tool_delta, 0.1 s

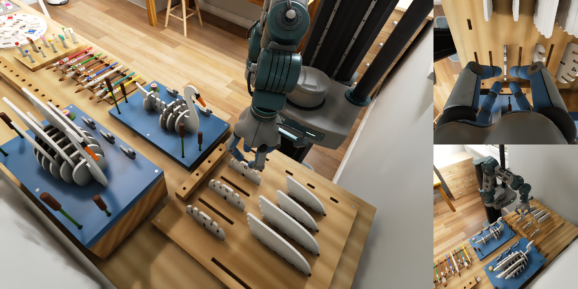R 123 516 361, 0 100 0, -99 0 -15, 30, tips 0 -24 157, 24 0 157, 0 24 157, -24 0 157. Base. Camera 1491, 5 80 60, 100 -7 0

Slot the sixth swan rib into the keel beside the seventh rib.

R500500502500500500501t500500500i501500500m500501500r500500500
